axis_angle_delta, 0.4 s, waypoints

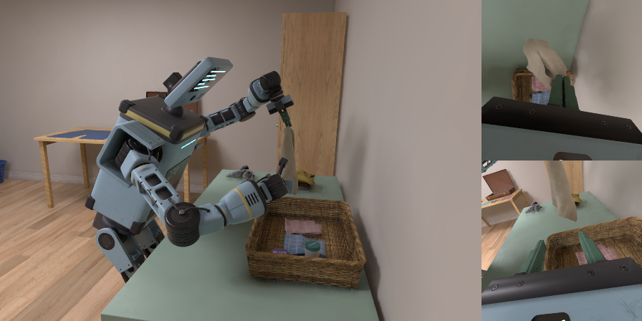R 529 -51 210, -1 96 -27, 100 1 0, 61. L 537 256 390, 42 0 -91, 91 -1 42, 2. Base. Camera 623 -1292 622, -18 95 -25, 98 19 1

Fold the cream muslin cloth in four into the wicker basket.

right position: 0.0 0.0 0.0; rotation: -0.91 -0.34 0.24 0.3
left rotation: 0.23 0.47 -0.86 0.2; gripper: 0.0
base: -0.1 0.0 0.0
